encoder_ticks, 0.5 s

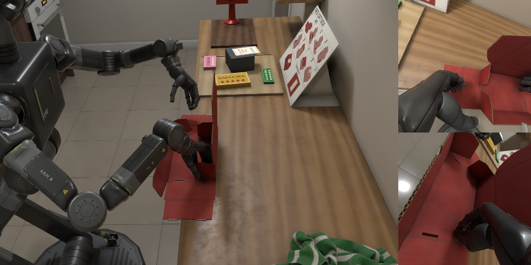R joints 51 27 -49 95 49 -75 -25, 534 -94 882, 24 -23 -94, 39 91 -12, 0, tips 16 36 124, 26 48 124, 4 49 124, -12 49 121, -27 48 109. L joints 36 50 -23 103 78 -77 67, 478 212 960, -18 -78 -59, -85 -17 50, 72, tips 15 -3 125, 21 -90 126, 4 -89 125, -13 -90 122, -28 -92 108. Torso joints 301. Base. Camera 581 -1081 1746, -3 81 -58, 100 0 -5
2630,2353,1494,3134,2607,1192,1762,0,16,36,124,26,48,124,4,49,124,-12,49,121,-27,48,109,2460,2615,1785,3225,2935,1169,2815,72,15,-3,125,21,-90,126,4,-89,125,-13,-90,122,-28,-92,108,301,0,0,2048

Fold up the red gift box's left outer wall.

2630,2352,1493,3131,2607,1193,1761,0,17,64,112,19,35,117,4,42,121,-12,46,120,-27,48,109,2143,2680,2022,3204,3139,1374,2605,51,15,-13,125,21,-79,126,4,-79,125,-13,-80,122,-27,-82,109,301,0,0,2048
